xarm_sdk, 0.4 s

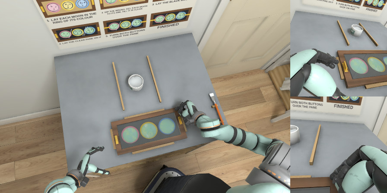R 375 -314 43, 54 29 -79, 44 -90 -3, 0, tips 18 37 68, 15 38 104, 5 37 62. L 471 61 112, -56 -58 -58, -81 52 27, 81, tips 13 10 103, 18 -89 104, 3 -89 106. Base. Camera 348 51 980, 18 -32 -93, -78 -62 6
right.set_servo_cartesian([374.9, -313.5, 42.8, -177.9, -37.6, 25.0])
right.set_gripper_position(0)
right.move_thumb(17.7, 36.8, 67.7)
right.move_index(14.9, 38.5, 104.0)
right.move_middle(4.7, 36.8, 62.3)
left.set_servo_cartesian([471.4, 60.5, 111.7, 155.2, -49.9, -102.9])
left.set_gripper_position(850)
left.move_thumb(12.6, 10.3, 103.1)
left.move_index(17.8, -88.9, 104.0)
left.move_middle(3.4, -89.4, 105.5)
base.move(0.0, 0.0, 0.0)

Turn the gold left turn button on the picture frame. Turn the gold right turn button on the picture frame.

right.set_servo_cartesian([365.2, -324.7, 40.8, -180.2, -41.3, 22.9])
right.move_thumb(17.8, 36.9, 68.3)
right.move_index(14.7, 39.6, 104.4)
right.move_middle(4.7, 36.8, 62.2)
left.set_servo_cartesian([471.1, 60.6, 111.8, 155.3, -49.9, -103.0])
left.move_thumb(12.6, 10.4, 103.1)
left.move_index(17.8, -89.1, 104.0)
left.move_middle(3.4, -88.8, 105.2)
base.move(-0.3, 0.1, 0.0)
